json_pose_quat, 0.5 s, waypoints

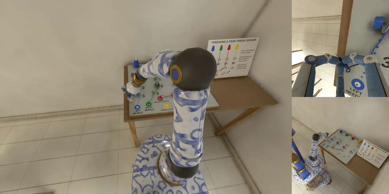R 494 212 820, 19 42 -89, -37 -81 -46, 10, tips 0 -13 132, 12 7 132, -11 6 132. Base. Head -6 51. Camera 15 143 1385, 62 -7 -78, -11 -99 0
{"arm": {"position": [0.494, 0.212, 0.820], "rotation": [0.232, -0.949, 0.207, -0.051], "gripper": 0.010, "thumb": [0.000, -0.013, 0.132], "index": [0.012, 0.007, 0.132], "middle": [-0.011, 0.006, 0.132]}, "base": [0.000, 0.000, 0.000], "head": [-0.113, 0.897]}

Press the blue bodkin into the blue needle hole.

{"arm": {"position": [0.479, 0.201, 0.826], "rotation": [0.191, -0.964, 0.179, -0.055], "gripper": 0.006, "thumb": [0.000, -0.012, 0.132], "index": [0.009, 0.006, 0.131], "middle": [-0.009, 0.006, 0.131]}, "head": [-0.111, 0.897]}
